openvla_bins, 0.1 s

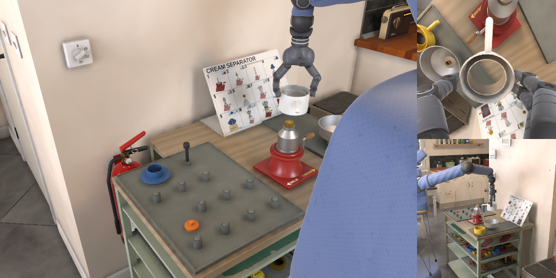R 324 -179 1472, 2 85 52, -99 -4 10, 102, tips 0 -64 177, 15 61 178, -15 61 178. Base. Camera 849, -3 -86 -51

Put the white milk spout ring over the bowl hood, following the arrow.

124 130 110 128 144 138 147 128 128 128 128 128 128 128 128 128 128 128 128
